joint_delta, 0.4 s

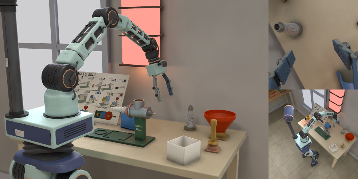R joints 2 46 -4 73 -17 55 -74, 661 -130 190, 10 -30 -95, -97 17 -15, 89. Torso joints 399. Base. Camera -881 -942 573, 82 54 -20, 55 -84 -1

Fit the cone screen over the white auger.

B519441500
